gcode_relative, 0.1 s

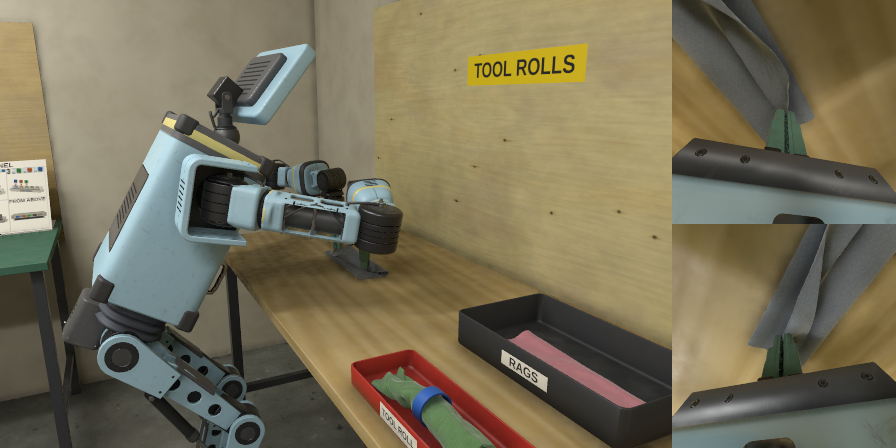R 477 -103 32, 6 6 -100, 73 68 9, 2. L 482 111 33, 5 -5 -100, -66 75 -7, 2. Base. Camera -137 -1403 501, 37 90 -24, 92 -38 -2

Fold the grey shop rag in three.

T1 G91 G1 X2.5 Y0.0 Z2.5 A0.3 B0.0 C-0.8 S4.1
T2 G91 G1 X3.1 Y0.4 Z2.5 A-0.3 B0.0 C0.8 S3.5
